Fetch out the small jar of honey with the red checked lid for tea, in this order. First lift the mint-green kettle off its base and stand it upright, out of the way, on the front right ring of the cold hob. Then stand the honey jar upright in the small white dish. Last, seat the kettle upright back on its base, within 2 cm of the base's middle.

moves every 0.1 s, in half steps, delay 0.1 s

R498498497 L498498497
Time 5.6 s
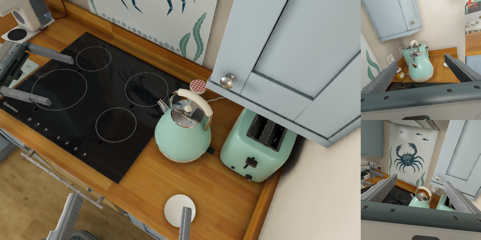C558 R490577266512507599599493489128e515642166 L429629355597507478478510403128e346692321

R498496497
R498490497e500494500 Le503496494
R498480497e500484500 L498500497e504492486
R498470497e498474501 Le506486478
R498464497e499468498 Le507480471
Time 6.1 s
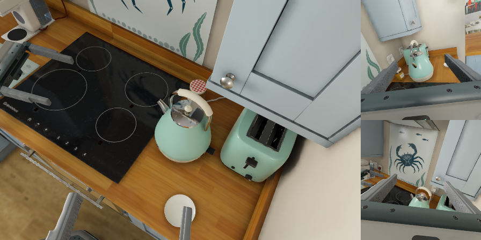C558 R490575266512507599599494489128e515641166 L429629355597507478478510403128e347691320

R498456497e497460499 Le508474466
R498452497e499456498 Le509470463
R498450497e499452498 Le511468462
R498450497e499452498 Le510468465
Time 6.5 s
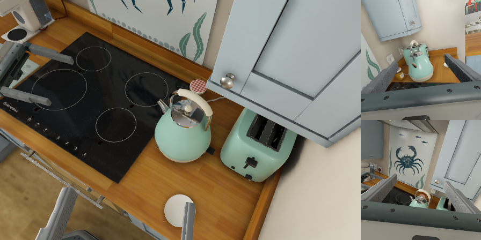C558 R490569266512507599599494489128e515634166 L429629355597507478478510403128e348688315

R498450497e500454500 L499498498e509468467
R498454497e498458501 Le507468471
R496460497e498464501 Le507472476
R496468497e500472500 L498496497e505478481
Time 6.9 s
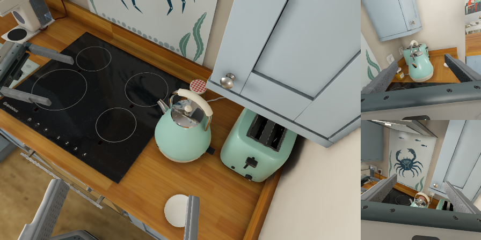C558 R490561266512507599599493489128e515626166 L429629355597507478478510403128e349682309

R498478497e499482498 Le505484488
hold
hold
hold
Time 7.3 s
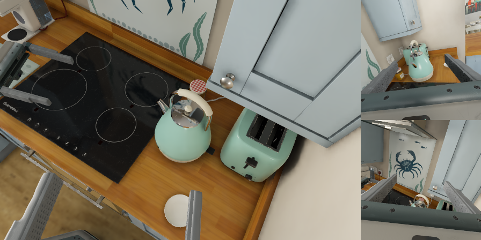C558 R490557266512507599599493489128e515622166 L429629355597507478478510403128e350679306

L516496496503502505500
L537492496504502511491
L569488496506504519500
L595486497507506528494
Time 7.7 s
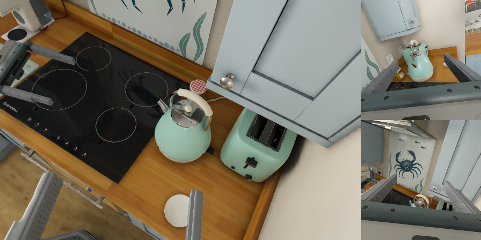C558 R490557266512507599599493489128e515622166 L431629355597510478477510403119e350679308

R498498497 L614484496510508534500
L623484495510508538494
L625482494510508538500
L627482493511508540493e560412652
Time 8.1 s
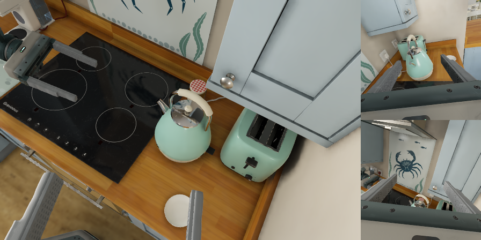C558 R490557266512507599599494489128e515622166 L449627354593527474471510405107e353672326

L628482495511508540500
L628480495511510540494
L626480496510510538500
L622480496512508537494
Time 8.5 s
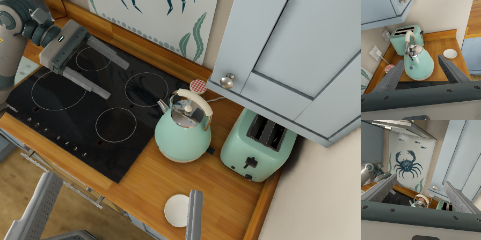C558 R490557266512507599599493489128e515622166 L471625353582549471463508407094e364656351

L608482497510506534500e593366601
L593484498509506529500e586374580
L581484498507506526494e577380565
L573486500506504524500
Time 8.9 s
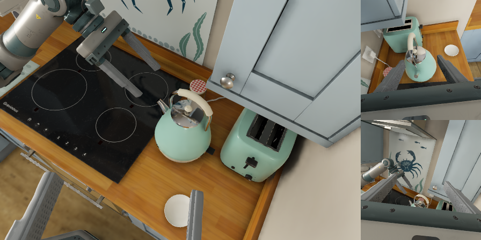C558 R490557266512507599599493489128e515622166 L490622353569566471457505410088e379633370

L568486503505504522500e604440522
L567486501505504520500e621468503
R498498497 L565486498505506518500
L557486496504504516500
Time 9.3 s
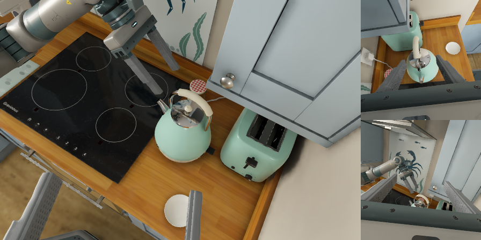C558 R490557266512507599599493489128e515622166 L502621353558576471454502411082e395620375

L539488496504502511497
L520490495504502507497
hold
hold
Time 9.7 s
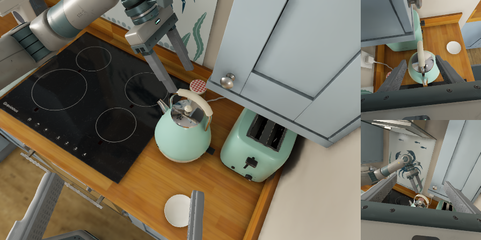C558 R491557266512507599599494489128e515622166 L510619353551581472452500412079e409617374

hold
hold
hold
hold
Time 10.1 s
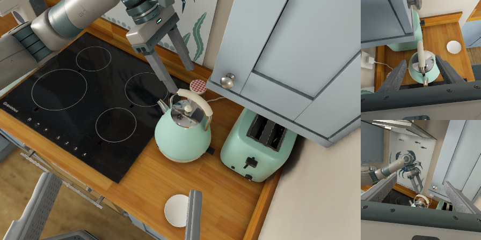C558 R490557266512507599599493489128e515622166 L510619353551581472451500413079e410617374

hold
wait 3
L495496496
hold
hold
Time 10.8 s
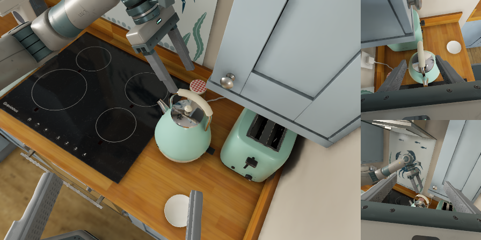C558 R490557266512507599599493489128e515622166 L510619353551581472451500413079e410617374

hold
hold
Le495492503
Le480472513
Le471452521
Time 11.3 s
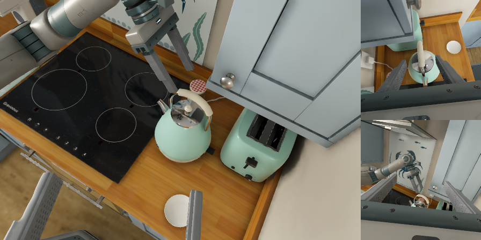C558 R490557266512507599599494489128e515622166 L510619353551581472451500413079e409617374

Le465442524
L496496497e464440522
Le465442519
Le470444517
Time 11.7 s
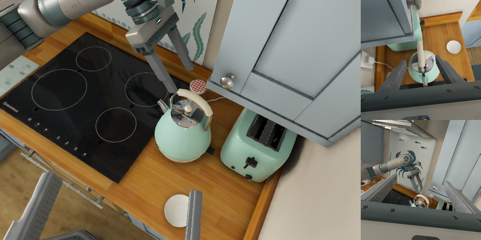C558 R490557266512507599599493489128e515622166 L510619353551582472451500413079e404608378

Le476446514
Le481450511
Le484452509
Le482452508
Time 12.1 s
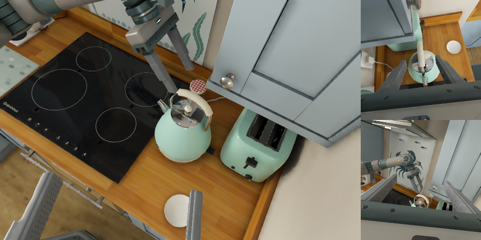C558 R490557266512507599599493489128e515622166 L510619353551582472451500413079e399598380

Le485456506
Le487458505
Le489462504
Le495464503
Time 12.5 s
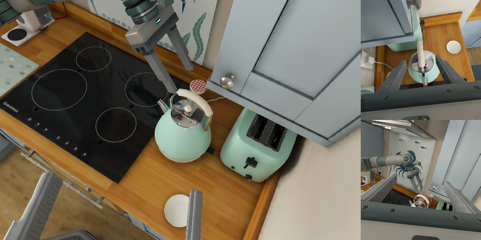C558 R490557266512507599599493489128e515622166 L510619353551582472451500413079e395590382

Le497468502
Le495468503
Re499504498 Le496466500
Le497468499
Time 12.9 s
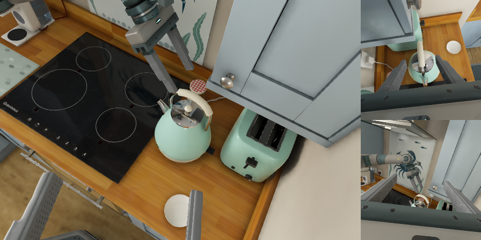C558 R490557266512507599599494489128e515622166 L510619353551581472451500413079e394584382

Re501504497 Le497468499
Le497470499
Le499468498
Le499468498
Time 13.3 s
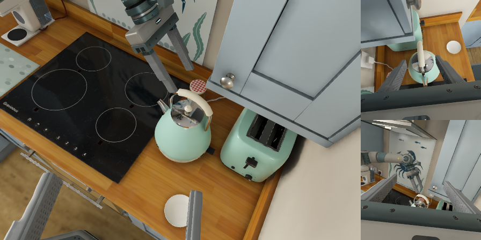C558 R490557266512507599599494489128e515622166 L510619353551581472451500413079e392579382

Le501464497
Le501468497
Le503464496
hold
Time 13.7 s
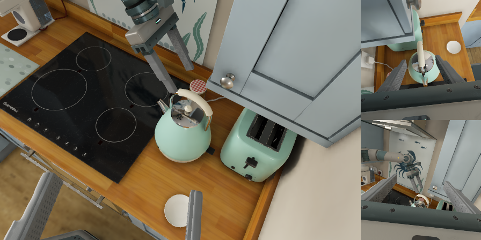C558 R490557266512507599599493489128e515622166 L510619353551581472451500413079e391573382

hold
hold
hold
hold
L507510492
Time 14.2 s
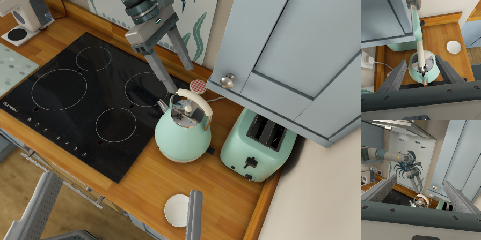C558 R490557266512507599599494489128e515622166 L510619353551581472451500413079e391570382

L517526486500500500496
L529548479e539496496
L539562476500500500491
L543568474
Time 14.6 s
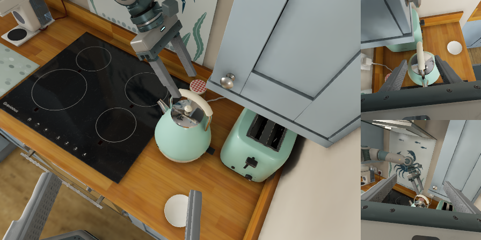C558 R490557266512507599599493489128e515622166 L513624351551581472451500413066e394570381

L543566474500502500494
L535556476
L528542480
L516526487
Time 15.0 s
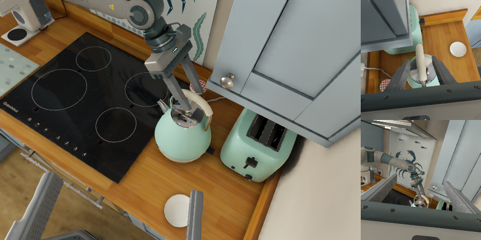C558 R490557266512507599599494489128e515622166 L520635347550582471451499413060e402571381

hold
hold
L498498497502498499460
L498496497502498499460
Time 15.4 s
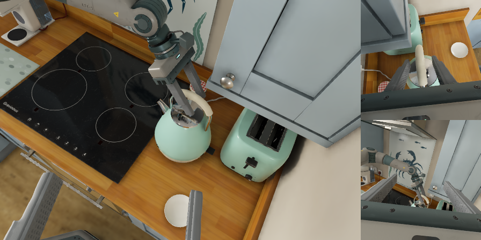C558 R490557266512507599599493489128e515622166 L522637346550582471451500413055e404572380

L498496497500500500461
hold
hold
L498486497
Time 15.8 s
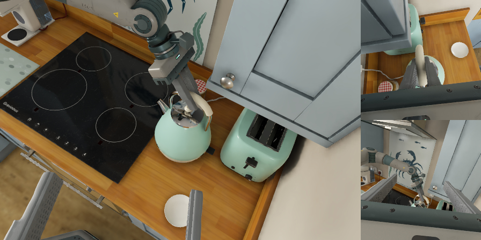C558 R490557266512507599599494489128e515622166 L522638346550582471451500413021e404572380

L498476497
L498466497
L498458497
hold
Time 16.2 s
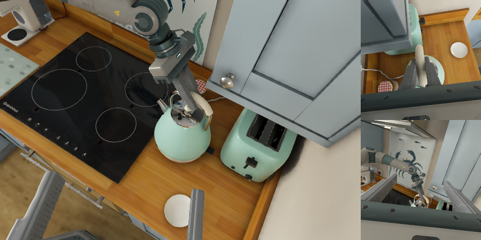C558 R491557267512507599599494489128e515622166 L522636346549582471451499413021e404572380

L494466497
hold
hold
hold
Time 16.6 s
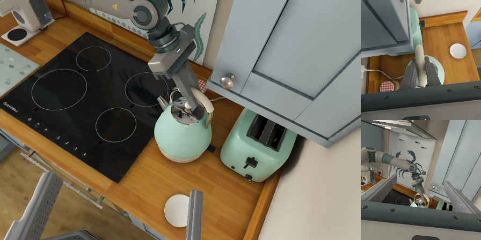C558 R490557266512507599599493489128e515621166 L522633346550582471451499413021e404571380

L498488497501500497500
L495488496
hold
hold
